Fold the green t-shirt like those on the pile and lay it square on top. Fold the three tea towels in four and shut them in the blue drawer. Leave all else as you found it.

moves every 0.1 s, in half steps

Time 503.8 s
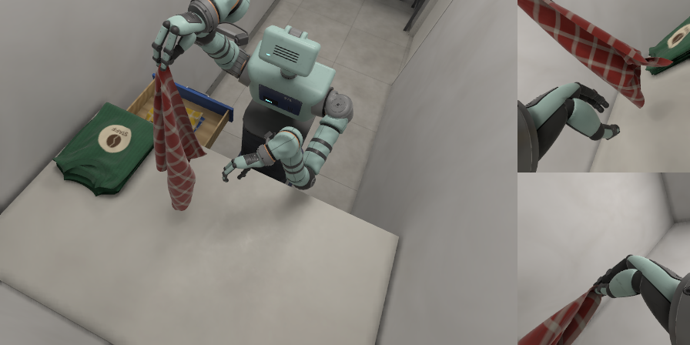C563 R464603358451564441459423450000t512538605i518541605m504537604e472646443 L500701347464590474586542527034t513484604i518437605m503437605e566737367

hold
hold
hold
hold
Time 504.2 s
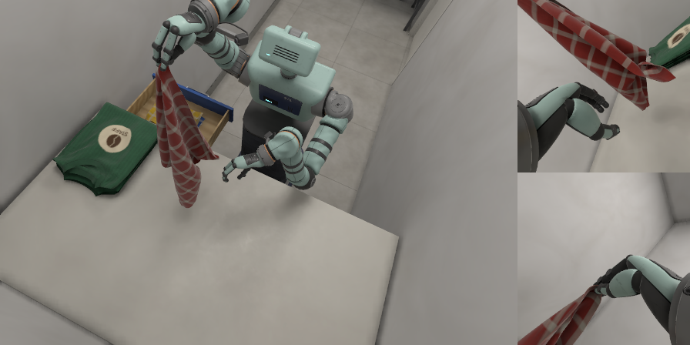C563 R464603358451564441459423450000t512538605i518541605m504537604e472646443 L500701347464590474586542527034t513484604i518437605m503437605e566737367

hold
hold
hold
hold
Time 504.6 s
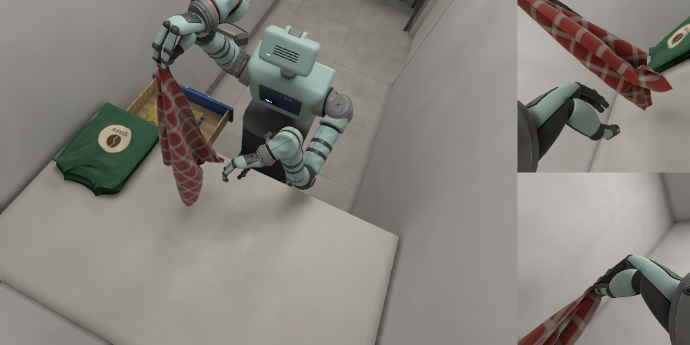C563 R464603358451564441459423450000t512538605i518541605m504537604e472646443 L500701347464590474586542527034t513484604i518437605m503437605e566737367

hold
hold
hold
hold
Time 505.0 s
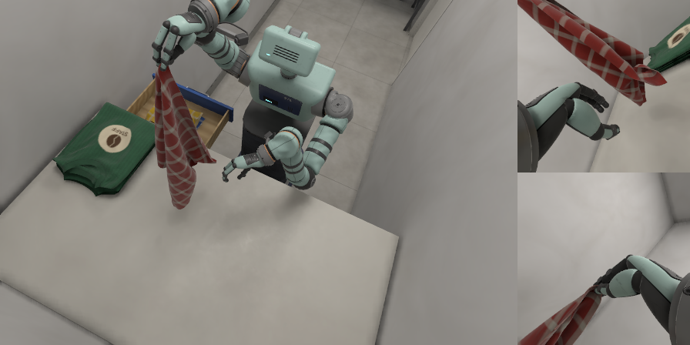C563 R464603358451564441459423450000t512538605i518541605m504537604e472646443 L500701347464590474586542527034t513484604i518437605m503437605e566737367

hold
hold
hold
hold
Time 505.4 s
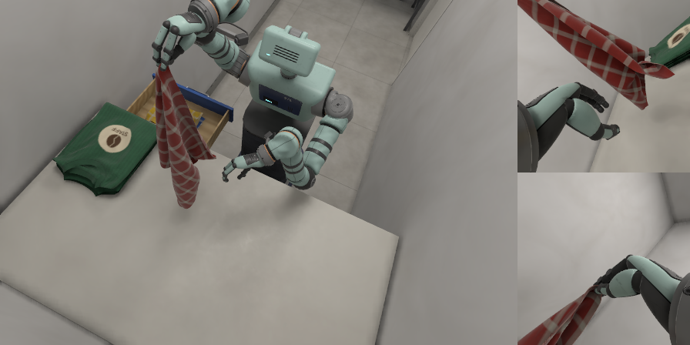C563 R464603358451564441459423450000t512538605i518541605m504537604e472646443 L500701347464590474586542527034t513484604i518437605m503437605e566737367

hold
hold
hold
hold
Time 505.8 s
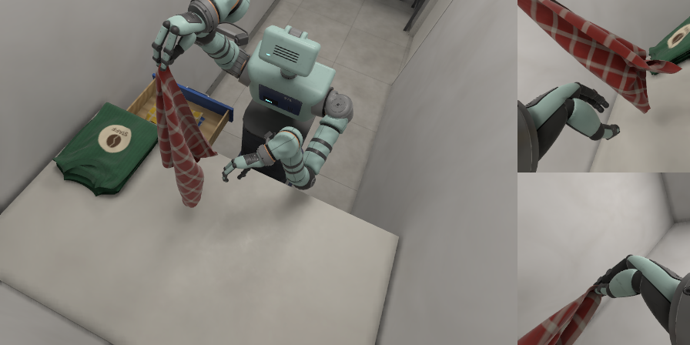C563 R464603358451564441459423450000t512538605i518541605m504537604e472646443 L500701347464590474586542527034t513484604i518437605m503437605e566737367

hold
hold
hold
hold
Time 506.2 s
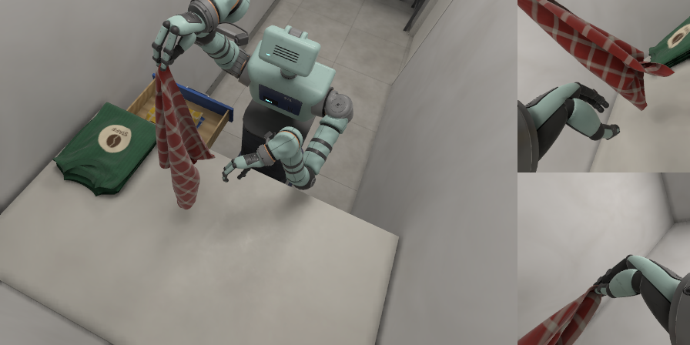C563 R464603358451564441459423450000t512538605i518541605m504537604e472646443 L500701347464590474586542527034t513484604i518437605m503437605e566737367

hold
hold
hold
hold
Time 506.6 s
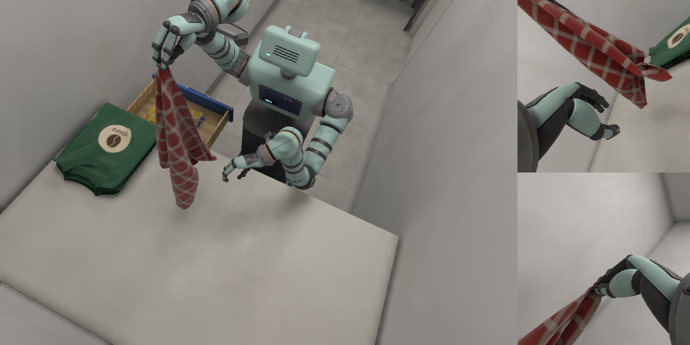C563 R464603358451564441459423450000t512538605i518541605m504537604e472646443 L500701347464590474586542527034t513484604i518437605m503437605e566737367

hold
hold
hold
hold
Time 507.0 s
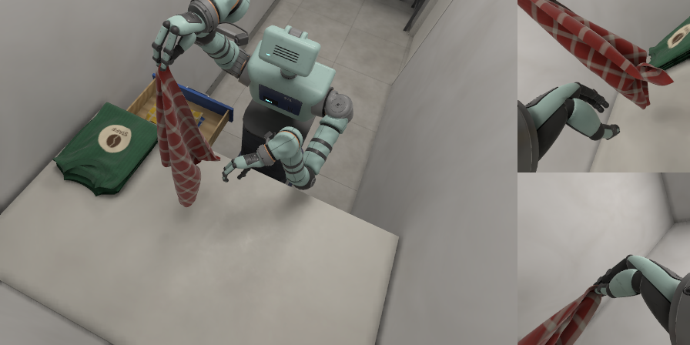C563 R464603358451564441459423450000t512538605i518541605m504537604e472646443 L500701347464590474586542527034t513484604i518437605m503437605e566737367

hold
hold
hold
hold
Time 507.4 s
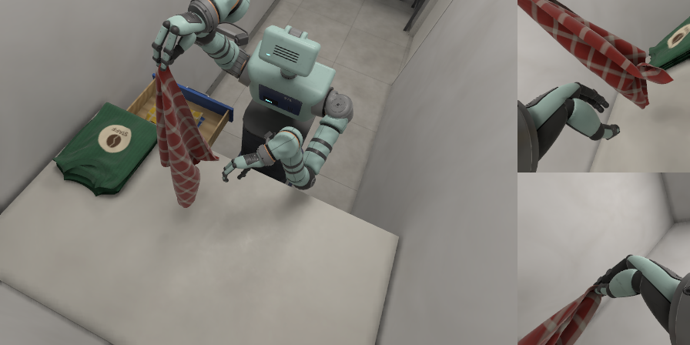C563 R464603358451564441459423450000t512538605i518541605m504537604e472646443 L500701347464590474586542527034t513484604i518437605m503437605e566737367

hold
hold
hold
hold
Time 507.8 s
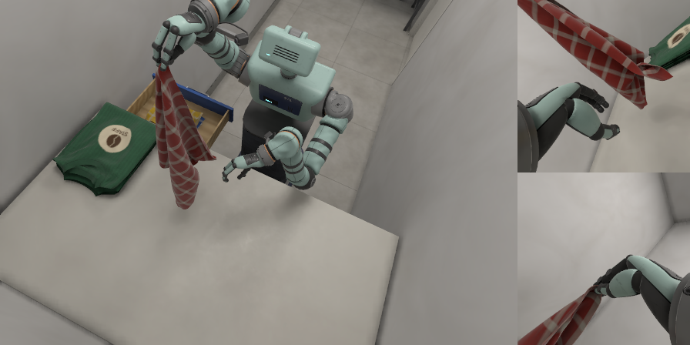C563 R464603358451564441459423450000t512538605i518541605m504537604e472646443 L500701347464590474586542527034t513484604i518437605m503437605e566737367

hold
hold
hold
hold
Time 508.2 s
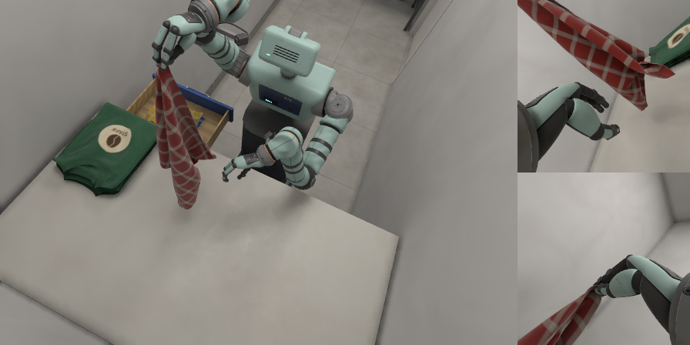C563 R464603358451564441459423450000t512538605i518541605m504537604e472646443 L500701347464590474586542527034t513484604i518437605m503437605e566737367

hold
hold
hold
hold
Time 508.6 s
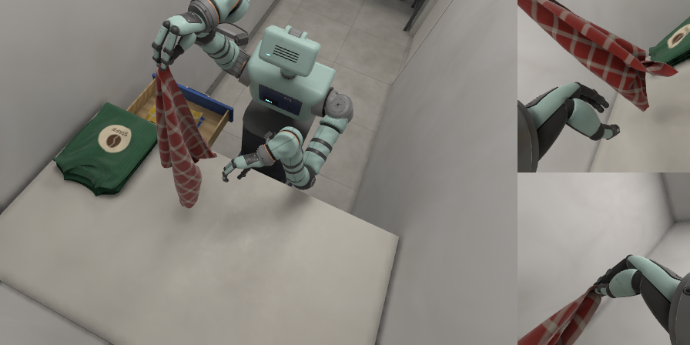C563 R464603358451564441459423450000t512538605i518541605m504537604e472646443 L500701347464590474586542527034t513484604i518437605m503437605e566737367

hold
Le522494485
Le559474462
Le582458455
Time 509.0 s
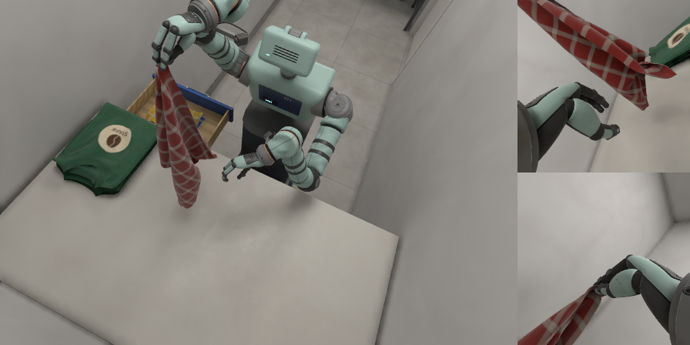C563 R464603358451564441459423450000t512538605i518541605m504537604e472646443 L500701347465590474587542527034t513484604i518437605m503437605e572734363

Le583448460
Le579440467
Le575434474
R500498504 Le570428483
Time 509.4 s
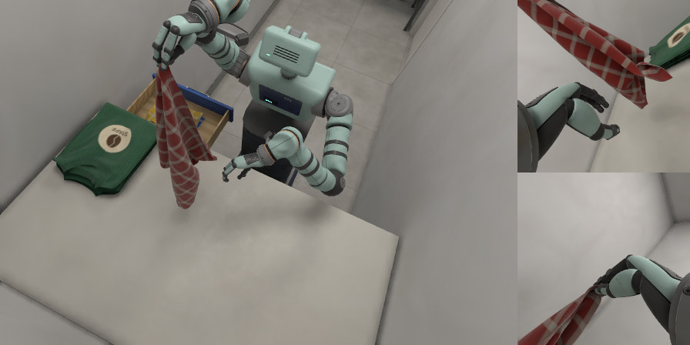C563 R464603358451564441460423450000t512538605i518541605m504537604e472646443 L500702347465590474587542527034t513484604i518437605m503437605e589721356

L501496503e563426490
L501496503e540448498
Le516480500
hold
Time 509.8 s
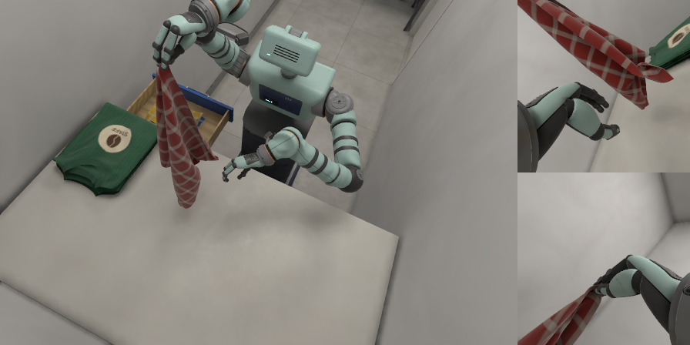C563 R464603358451564441460423450000t512538605i518541605m504537604e471646444 L500701347464590474586542527034t513484604i518437605m503437605e598709355

hold
hold
hold
hold
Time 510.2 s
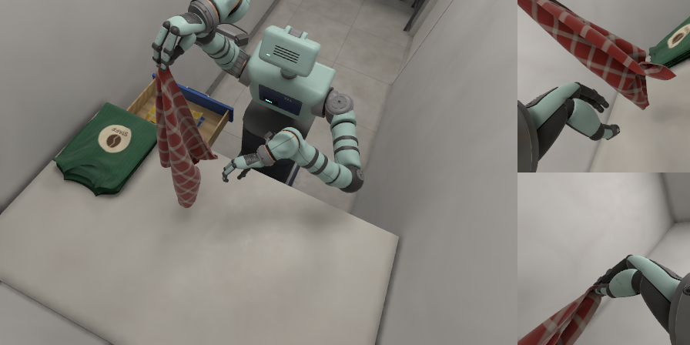C563 R464604358451564441459423450000t512538605i518541605m504537604e471646443 L500702347464590474586542527034t513484604i518437605m503437605e598709355

hold
R501498505498502499500 L502498501505498503500
R501498503497504498500 L503500499513498505500
R502498504495506497500 L504502500519496507500
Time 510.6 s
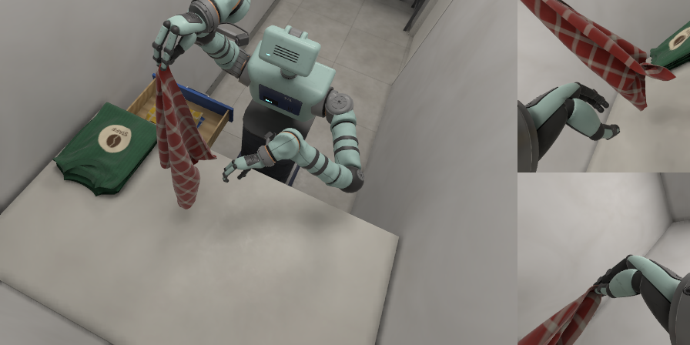C563 R464604358451564441458423452000t512538605i518541605m504537604e472646443 L500702347463590478585543530034t513484604i518437605m503437605e599710355

R502498504495508497500 L504502500526494508500
R501498505495508497500 L504502500527494509500
R501498505493508496500 L504504500526494508500
R501498505493508496500 L504504500525494510500
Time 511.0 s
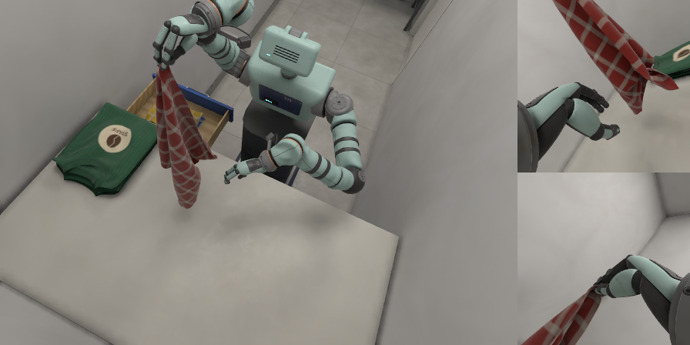C563 R464604359449563441454422458000t512538605i518541605m504537604e473646443 L501703347458591494581540542034t513484604i518437605m503437605e601712355

R501500505496508495500 L504502500525494510500
R501500505496506495500 L504502500526494508500
R501498505495506497500 L504504500526494508500
R500498504495508497500 L504504500526494511500
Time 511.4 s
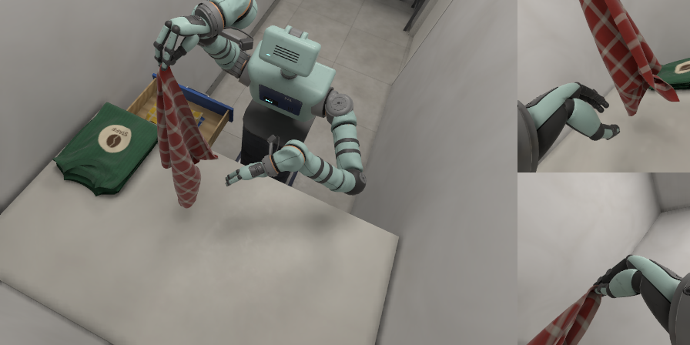C563 R464604359448562441449422463000t512538605i518541605m504537604e474646442 L502704347452587510577536553034t513484604i518437605m503437605e603715355

R501500505493508496500 L504504500526494511500
R502500504493508496500 L504504500526494508500
R501498505495508497500 L504504500526494508500
R501498505495508497500 L504504500525494510500
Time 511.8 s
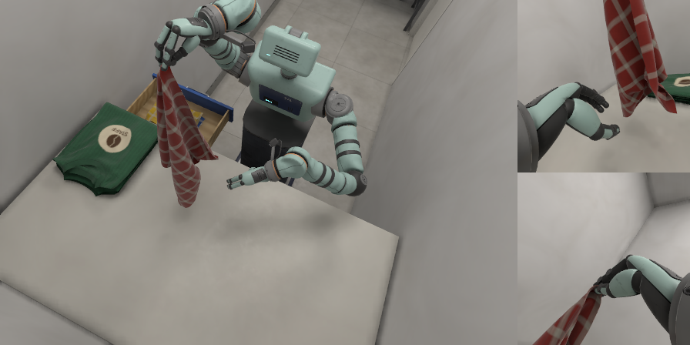C563 R464604359446561442445422470000t512538605i518541605m504537604e475646442 L502706347446580524571529564034t513484604i518437605m503437605e605718355

R501498505495508497500 L503504502525494510500
R500498504493506496500 L503504502526494508500
R500500504493506496500 L503504502526496508500
R500500504496508495500 L503504502525496510500
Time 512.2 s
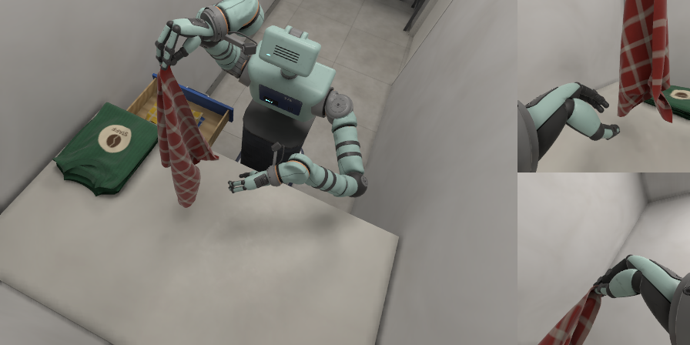C563 R465604359445560442441423476000t512538605i518541605m504537604e476646441 L503707347439570537567520571034t513484604i518437605m503437605e607722355

R501500505496508495500 L504506500525494510500
R503498506495508497500 L504504500527494509500
R501498505493508496500 L503504502527494509500
R500498504493508496500 L503506502526494508500
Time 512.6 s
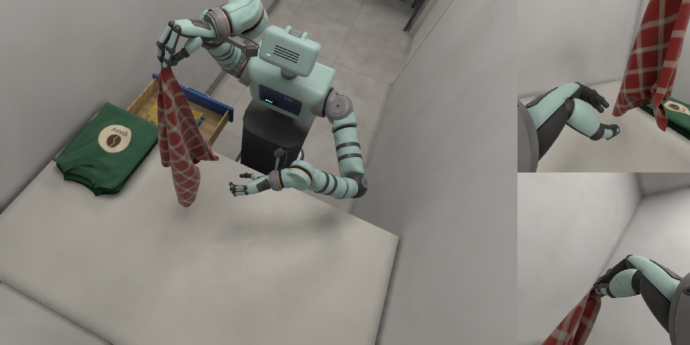C563 R465605360443559443438424483000t512538605i518541605m504537604e479646440 L504708347433557547563510577034t513484604i518437605m503437605e609726356

R500500504495506497500 L503506502525494510500
R500500507495506497500 L503506502525494510500
R500500507493508496500e514500496 L503504502526494508500
R501498505493508496500 L503506502526494508500
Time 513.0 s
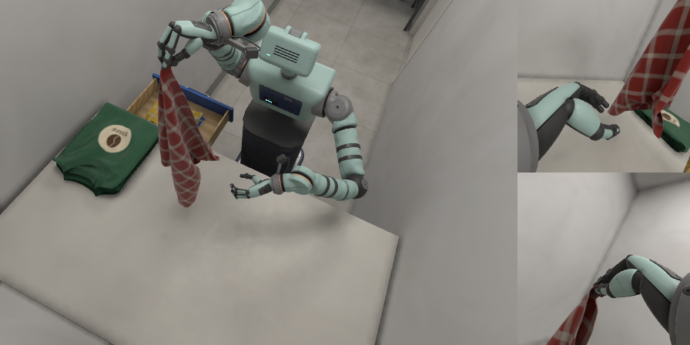C563 R465605360442558443435425489000t512538605i518541605m504537604e481646439 L504710347427543554559498581034t513484604i518437605m503437605e612730357

R501496505495508497500 L502506504525494510500
R501498505496508495500 L502504504525494510500
R499500506496508495500 L503504502526494508500
R500500504493506496500 L503506502526494508500
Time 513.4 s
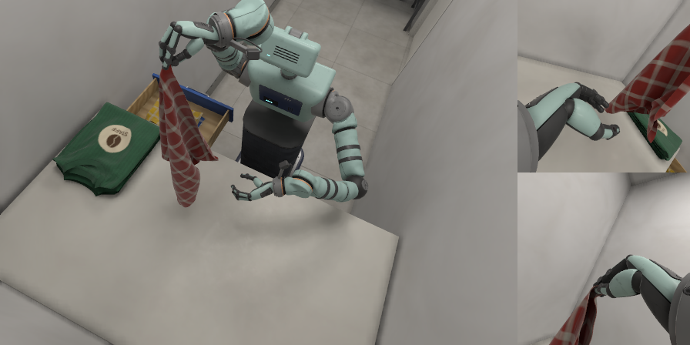C563 R465605360440558445432427496000t512538605i518541605m504537604e484646438 L505711347422527557555485582034t513484604i518437605m503437605e614734359

R499500506493506496500 L502506504525494510500e501528510
R500500507495508497500 L502506504526494508500
R501498505495508497500 L502506504526496508500
R500498504495506497500 L502504504519496507500
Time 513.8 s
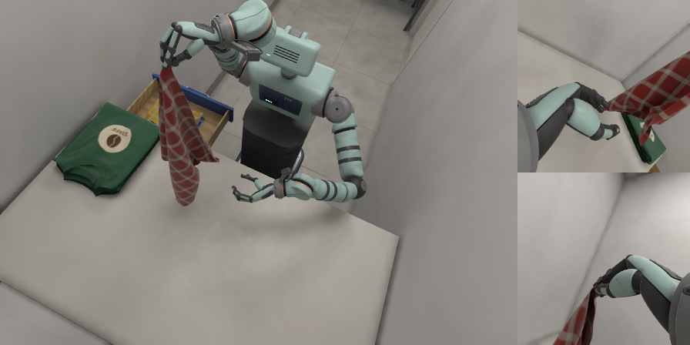C563 R465605360439557445430428503000t512538605i518541605m504537604e487646436 L505712347419511557553473580034t513484604i518437605m503437605e615739361

R499498506497504498500 L502500504511496504500
L500498504505498503500
R499498506
hold
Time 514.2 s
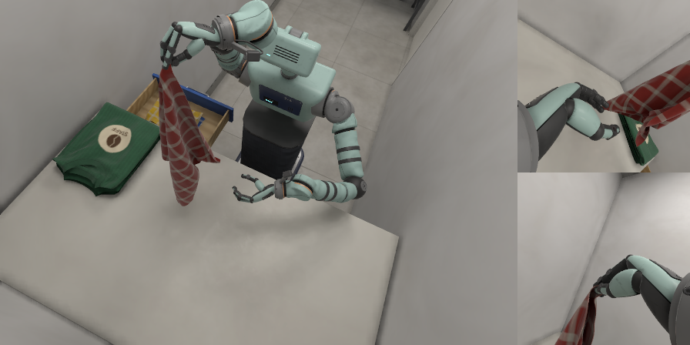C563 R465605360439557446430429505000t512538605i518541605m504537604e488647436 L506713347418505556552469579034t513484604i518437605m503437605e616740361

hold
hold
hold
R496500507 L498496503
hold
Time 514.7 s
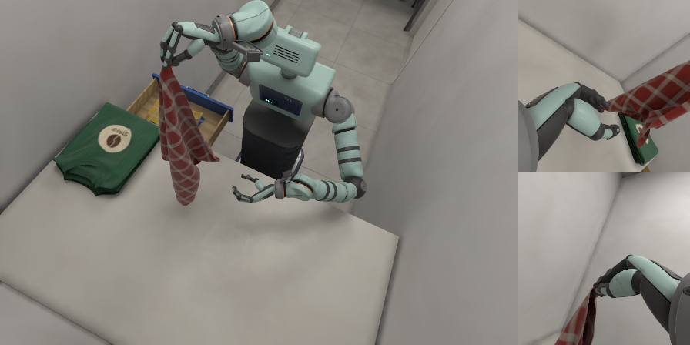C563 R465605361438557446430429505000t512538605i518541605m504537604e487646436 L506713347418505556553469579034t513484604i518437605m503437605e615740361

hold
hold
hold
hold
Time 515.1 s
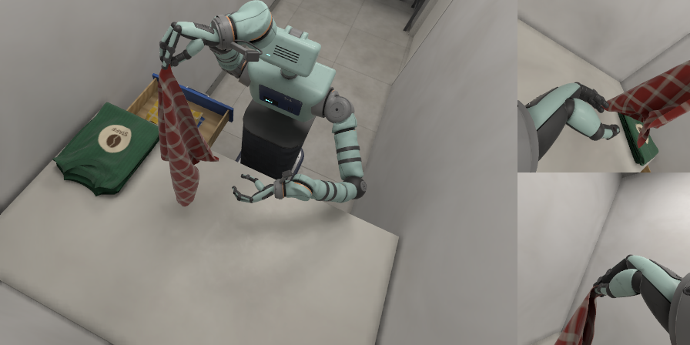C563 R465606361438557446430429505000t512538605i518541605m504537604e487646436 L506713347418505556553469579034t513484604i518437605m503437605e615740361

hold
hold
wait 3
L491498516502496501500t500502500i500498500m500499500
L484498528503492499500
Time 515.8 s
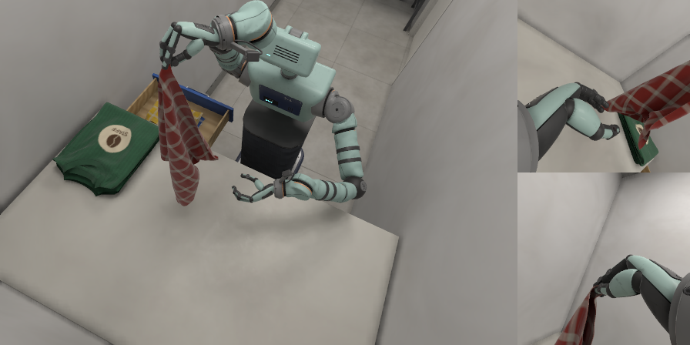C563 R465606361438557446430429505000t512538605i518541605m504537604e487646436 L505713348417505555552469580035t512484604i518437605m503437605e615740361

L479498536504488498500
L475498543503484499500
L472498548504482500500
L472498548504482500500
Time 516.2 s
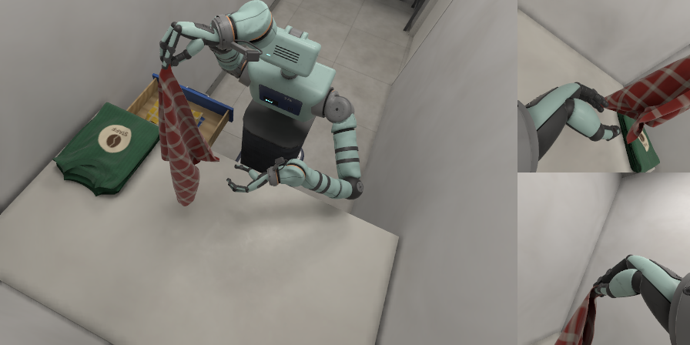C563 R465605361438557446430429505000t512538605i518541605m504537604e487646436 L500713356411504546542466584037t512486604i518435605m503436605e612741361

L473498547504484500500
L476500546506484501500
L482498536504486500500
L486496524503492499500
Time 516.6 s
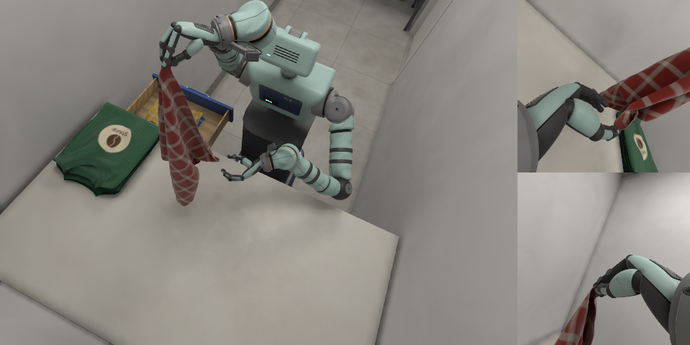C563 R465606361439557446430429505000t512538605i518541605m504537604e487646436 L494713365406502535532463588037t512486604i518435605m503436605e603746362

hold
L499498506
L501498503500500500500
L501496503
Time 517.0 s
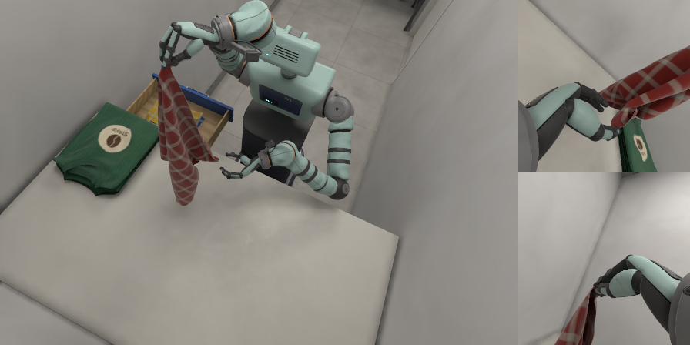C563 R465606361439557446430429505000t512538605i518541605m504537604e487646436 L493713366406502534531463588037t512486604i518435605m503436605e601746362

hold
L493496505
L485496505
L479496509
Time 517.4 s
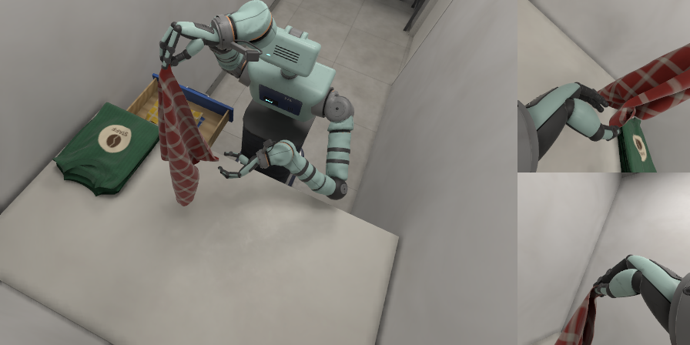C563 R465606361439557446430429505000t512538605i518541605m504537604e487646436 L491713367406502534531463588037t512486604i518435605m503436605e599746362

L476496509
L473496510
L473494510
L480494507e474506506
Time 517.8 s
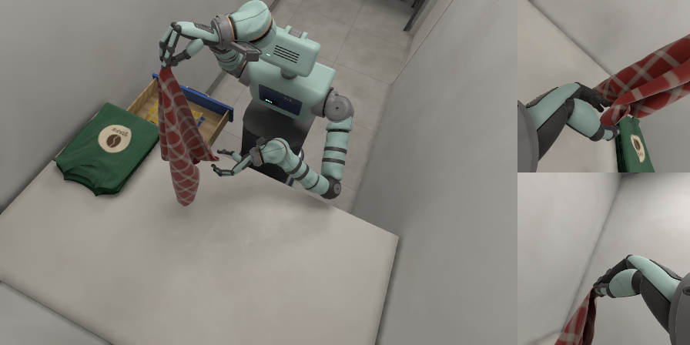C563 R465606361439557446430429505000t512538605i518541605m504537604e487646436 L486713368406502534531463588037t512486604i518435605m503436605e593746362

L488496505e481512510
Le490510506
hold
hold
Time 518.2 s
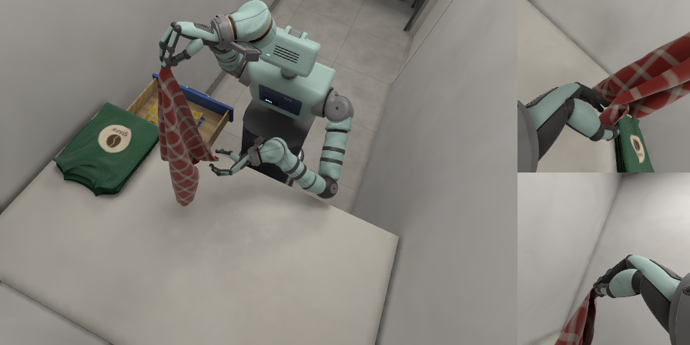C563 R465606361439557446430429505000t512538605i518541605m504537604e487647436 L485713368406502534531463588037t512486604i518435605m503436605e591747363

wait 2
Lt500498500i500502500m500501500
Lt500495500i500505500m500504500
hold
Lt500496500i500505500m500504500
Lt500496500i500505500m500504500
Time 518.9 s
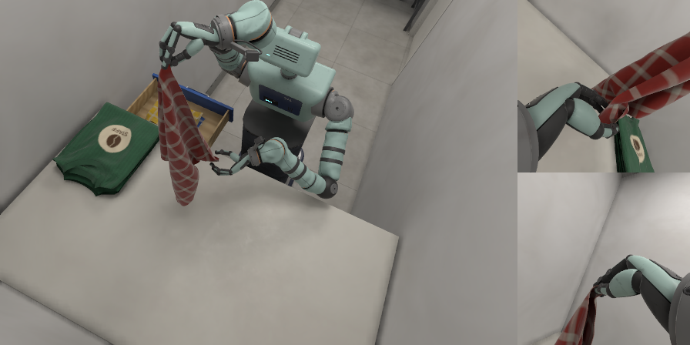C563 R465606361439557446430429505000t512538605i518541605m504537604e487647436 L485713368406502534531463588029t513482604i518440605m503440605e591747363

Li500505500m500504500
Lt500497500i500505500m500504500
Lt500496500i500505500m500504500
Li500505500m500504500
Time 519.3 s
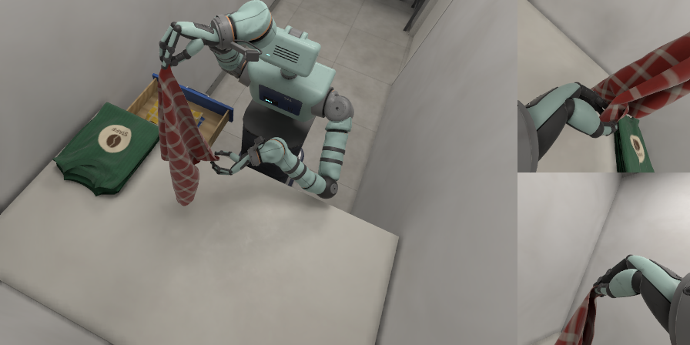C563 R465606361439557446430429505000t512538605i518541605m504537604e487647436 L485713368406502534531463588020t513478604i518446605m503445605e591747363

Lt500496500i500505500m500504500
Lt500496500i500505500m500504500
Lt500496500i500506500m500504500
Lt500496500i500506500m500504500
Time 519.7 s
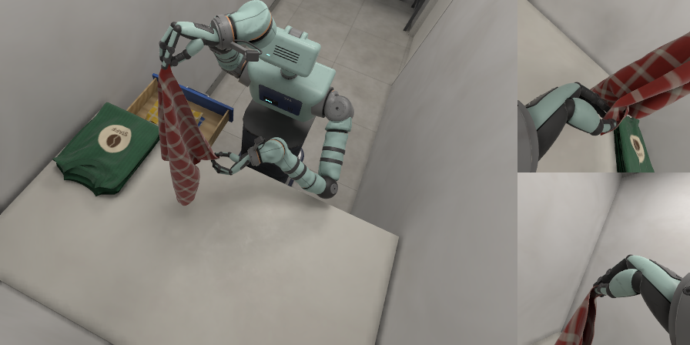C563 R465606361439557446430429505000t512538605i518541605m504537604e487647436 L485713368406502534531463588010t513473604i518452606m503449605e591747363

Lt500496500i500506499m500504500
Lt500496500i500506499m500505500
Lt500496500i500505499m500505500
Lt500496500i500504499m500505500
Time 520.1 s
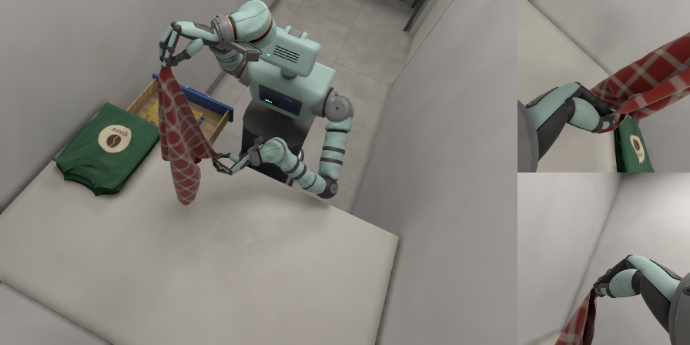C563 R465606361439557446430429505000t512538605i518541605m504537604e487647436 L485713368406502534531463588001t513470605i518458605m503455605e591747363

Lt500495500m500505500
Lt500494500m500505500
Lt500493500m500505500
Lt501491498i499504498m500502499
